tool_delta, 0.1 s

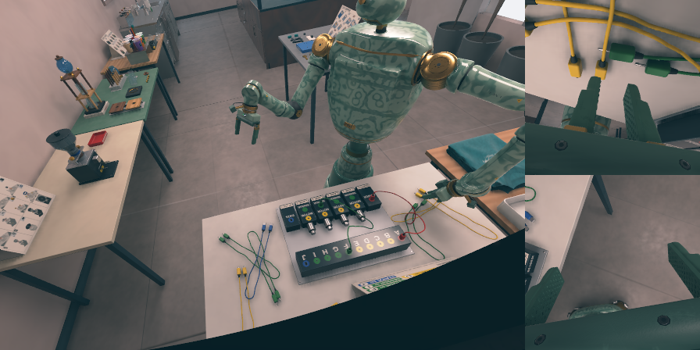R -170 677 882, -30 91 -29, -70 0 72, 110. L 636 930 647, -26 86 44, -86 0 -51, 26. Base. Camera 985, -9 73 68, 99 13 0

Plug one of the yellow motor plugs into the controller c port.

R500500500 L500500500500500501500 B500500500
